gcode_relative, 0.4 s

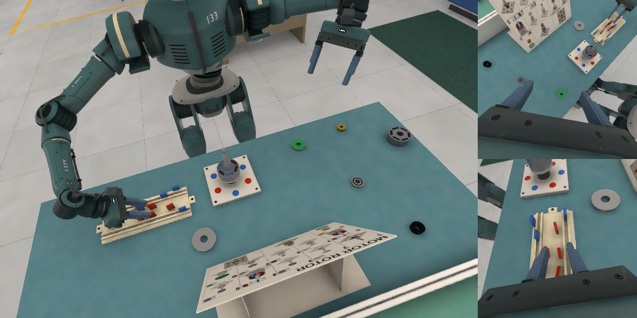R 476 -313 888, -10 64 -76, 99 16 0, 36. L 414 302 1158, 29 -42 -86, -83 -56 0, 90. Base. Camera 935 -53 1591, -61 9 -79, 28 95 -11

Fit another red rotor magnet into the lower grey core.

T1 G91 G1 X-0.6 Y-0.1 Z-10.5 A0.0 B0.0 C0.0 S19.0
